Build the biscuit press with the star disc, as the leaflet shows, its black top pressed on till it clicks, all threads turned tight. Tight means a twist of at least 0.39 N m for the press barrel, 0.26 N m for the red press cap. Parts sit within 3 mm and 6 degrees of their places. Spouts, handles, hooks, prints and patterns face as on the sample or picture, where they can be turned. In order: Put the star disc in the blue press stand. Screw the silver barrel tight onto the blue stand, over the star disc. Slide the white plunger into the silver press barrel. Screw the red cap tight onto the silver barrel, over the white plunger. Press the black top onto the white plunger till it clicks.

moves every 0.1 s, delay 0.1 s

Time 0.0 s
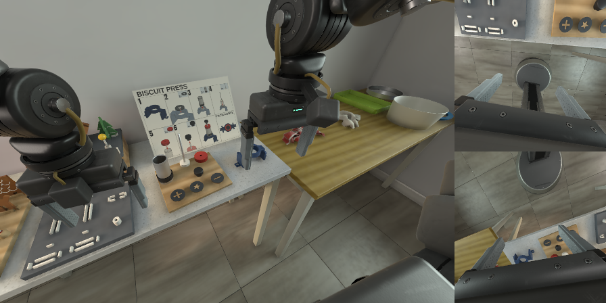C540 R526560311500600500405500468110e589492316 L447577292500600500595500532110e394490260

hold
R500497500 L500497500
R500490500e500491500 L500490500e500491500
R500481500e500482500 L500481500e500482500
R500475499e500475499 L500475500e500476499
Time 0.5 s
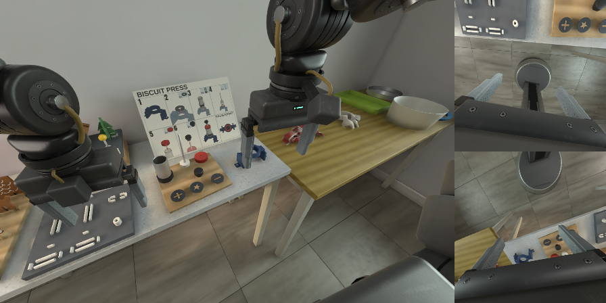C540 R526559311500600500405500468110e589493316 L447577292500600500595500532110e394491260

R500473499e500475498 L500473499e500475498
R500475500e500477499 L500475499e500476499
R500480500e500479502 L500480500e500478501
R500489500e500484503 L500489500e500484504
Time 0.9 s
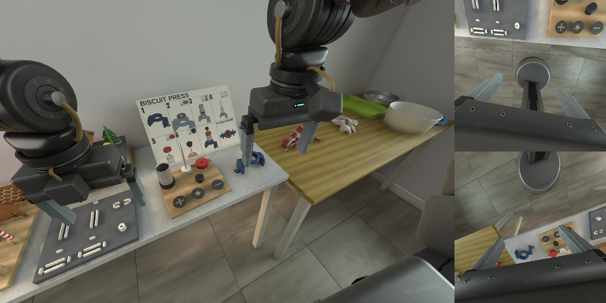C540 R526558311499600500405500468110e589493316 L447576292500600500595500532110e394490259

Re500492502
hold
L500500500
hold
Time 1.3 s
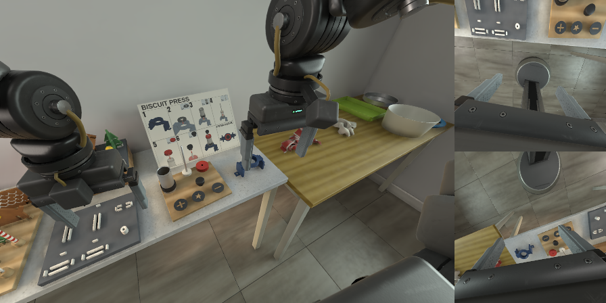C540 R526560311500600500405500468110e589492316 L447578292500600500595500532110e394490260

hold
R500499500 L500499500 B501500500
B510500504
B525500511
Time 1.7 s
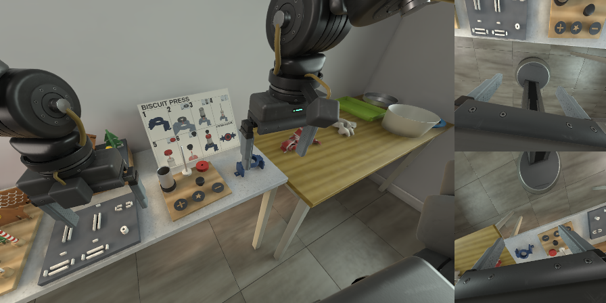C540 R526559311499600500405500468110e589492317 L447577292500600500595500532110e394490261

B539501518
B547501521
B544501519
B533500513
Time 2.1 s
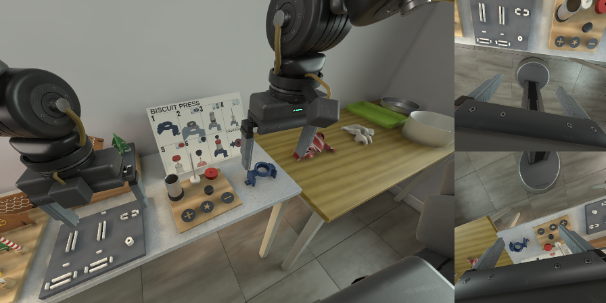C540 R526560311500600500405500468110e591492313 L447577292500600500595500532110e396490258

B515500507
hold
hold
hold
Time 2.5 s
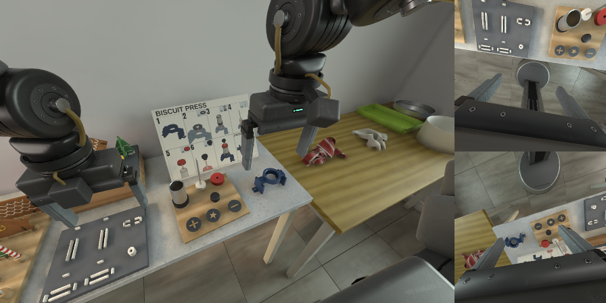C540 R526560310500600500405500468110e589492316 L447577292500600500595500532110e394490260

hold
hold
hold
hold
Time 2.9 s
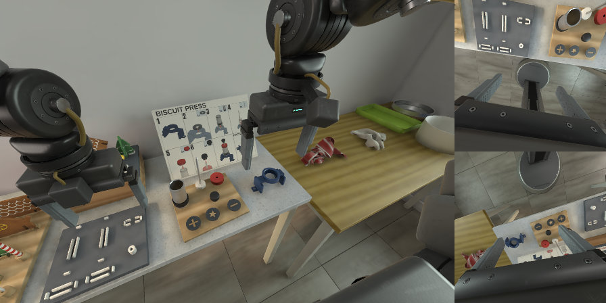C540 R526560310500600500405500468110e590492315 L447578292500600500595500532110e395490259

hold
hold
hold
R498497503500502500500 L498501501
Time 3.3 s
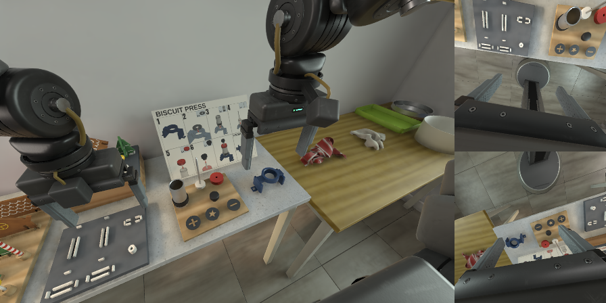C540 R526560311500600500405500468110e589492317 L447577292500600500595500532110e394490260

R498495502500504500500e499493493 L497500499
R495501502500508500500e496492493 L496499495
R490512503500512499500e491493496 L494499491
R484525508500516500500e484495500 L491500490
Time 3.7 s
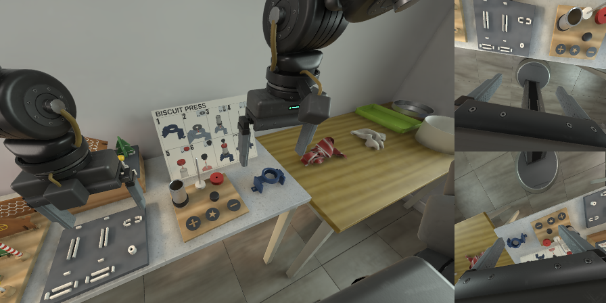C540 R524560312500600500403500476110e589490315 L446577291500600500595500532110e393490260

R480536511500518500500e479500507 L488501490
R478544513500518500500e474510519 L487501489
R477549513500519500500e468520528 L488500488
R477550512500519501500e467525530 L490499490
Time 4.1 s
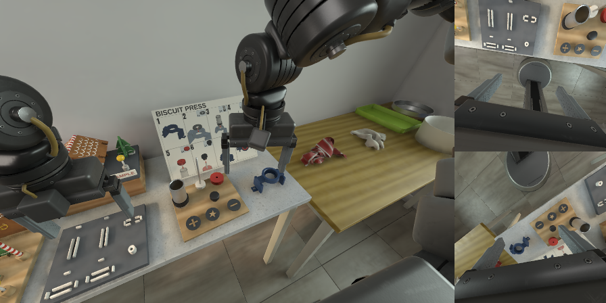C540 R516574316501600500400501500110e580491318 L442577286500600500595500532110e389490255

R477551512500519501460e467528528 L492500492
R478552512500519501500e466530527 L495500494
R478552512500519500500 L497500497
R477550512501518500500
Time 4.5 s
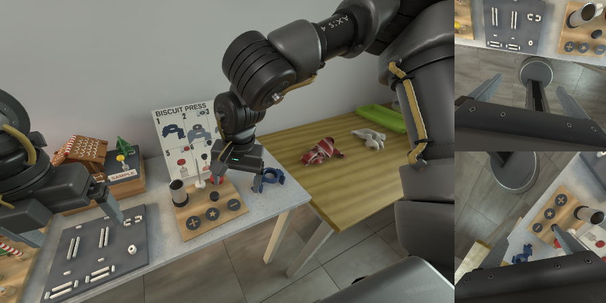C540 R506598321500600499405501530079e563505331 L439577284500600500595500532110e385491251

R477552512501519500500
R478552512501519501500
R479552512500519501500 L500500499
R479551512500518501500
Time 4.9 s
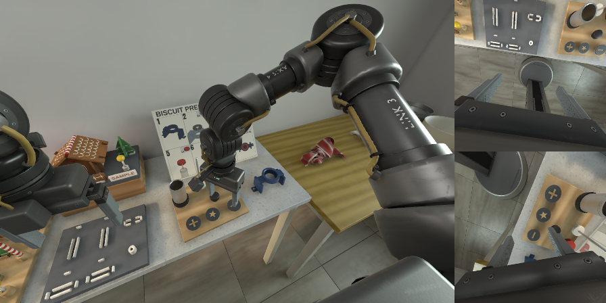C540 R498616326501600500414501551070e553516338 L439578283500600500595500532110e385491251

R480549511500518501500e474539509
R483543509501517500500
R487536507501515500500
R492526504501510501500 L500499500
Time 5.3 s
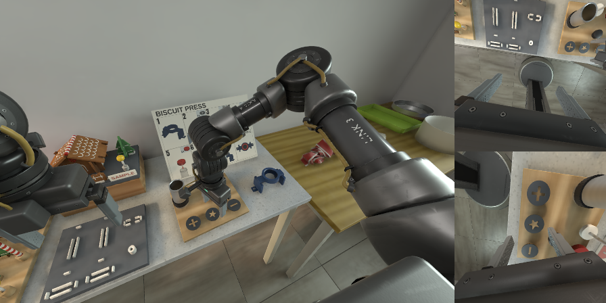C540 R491634330501600500429501570070e543532342 L439577283500600500595500532110e385491251

R496517502500507501500
R499507501
R500502500
hold
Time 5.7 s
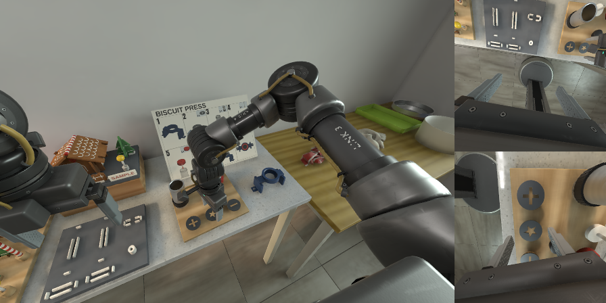C540 R489641331500600500435500576070e540539343 L438577283500600500595500532110e385491251

hold
hold
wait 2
R500502500
R499505501501500500500
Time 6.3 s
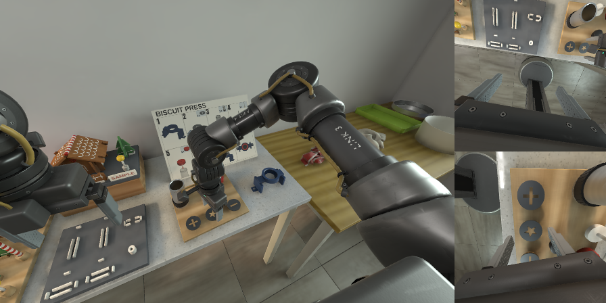C540 R489641331500600500435500576070e540539343 L438577283500600500595500532110e385491251

R499510501
R500513501
R500513500
R500509500
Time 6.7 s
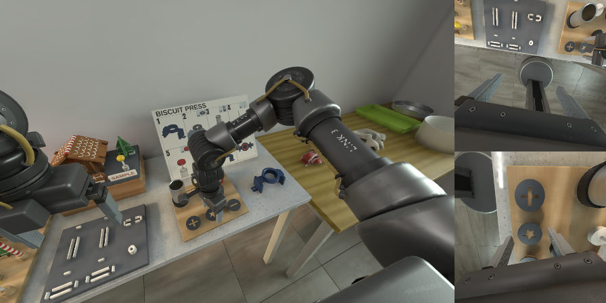C540 R489645331500600500435500576070e539542343 L438577283500600500595500532110e385491251

R500504500
hold
hold
R500500500500500500476
hold
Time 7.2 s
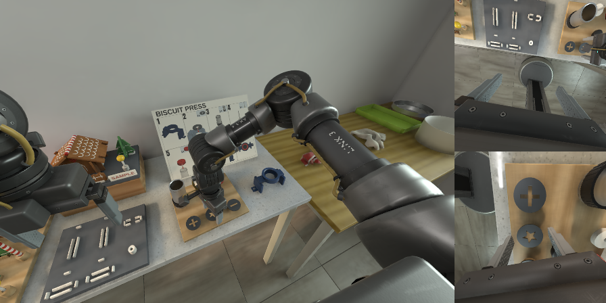C540 R489646331500600500435500576070e539543344 L438577283500600500595500532110e385491251

hold
hold
hold
hold
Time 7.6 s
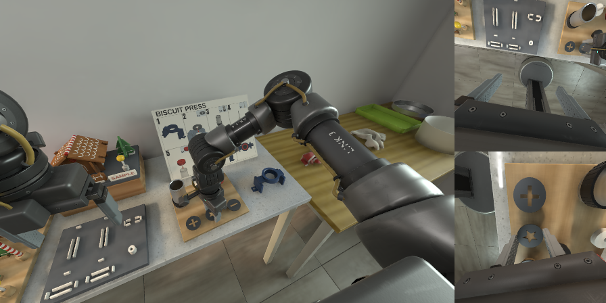C540 R489646331500600500435500576050e539543343 L438577283500600500595500532110e385491251

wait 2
R500495499500501500500
R501490500500503500500
R503481502500505500500
R507474505500507500500
R516471511500510500500
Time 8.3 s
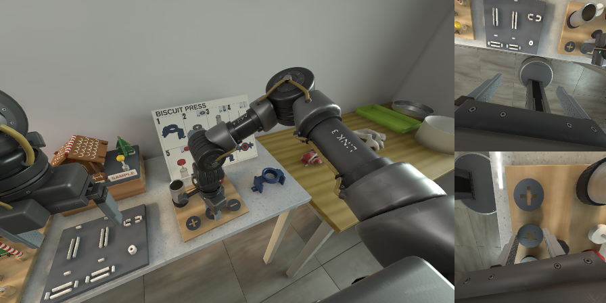C540 R490641331500600501439500579050e541539343 L439577283500600500595500532110e385491251

R527472517500513500500
R537478524499515500500
R543483528499517500500e547487501
R546488531500518500500e548490499
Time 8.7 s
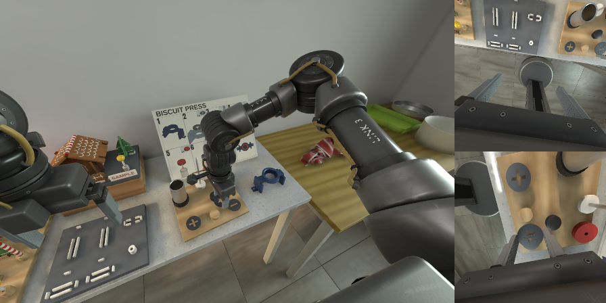C540 R499632338500600500452500588050e553533344 L439577283500600500595500532110e385491251

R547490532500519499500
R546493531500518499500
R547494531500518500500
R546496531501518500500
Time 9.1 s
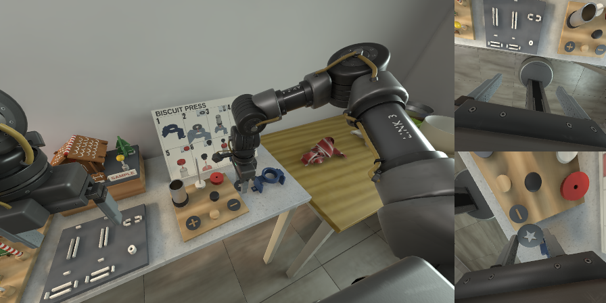C540 R517627350500600500476500597050e572530343 L438577283500600500595500532110e385491251

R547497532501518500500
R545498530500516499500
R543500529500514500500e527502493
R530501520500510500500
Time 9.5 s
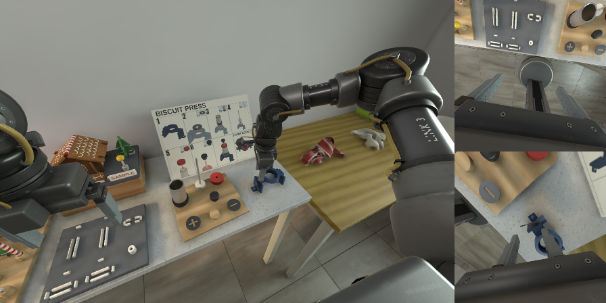C540 R536626363500600500500500600046e587532341 L438577283500600500595500532110e385491251

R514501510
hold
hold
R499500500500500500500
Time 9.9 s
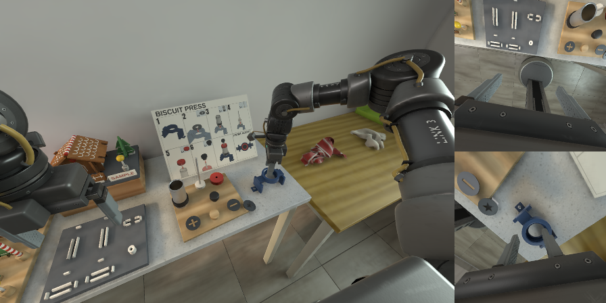C540 R544627368500600500509500600046e592532339 L438577283500600500595500532110e385491251

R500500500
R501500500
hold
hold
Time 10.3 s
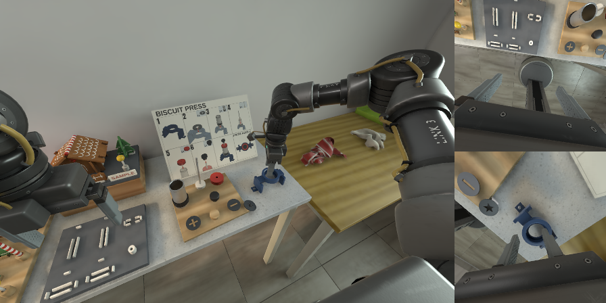C540 R544627368500600500509500600046e592532339 L438577283500600500595500532110e385491251

hold
R498500497500499501524
R496502493500497502500
R491504486499494504500
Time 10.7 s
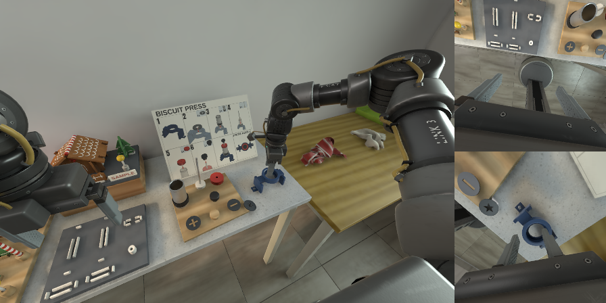C540 R544627368499600500509500600046e593532339 L439577283500600500595500532110e385491251

R487506479499491506500
R483508473498488508500
R481509470498485509500
R480511469497484510500
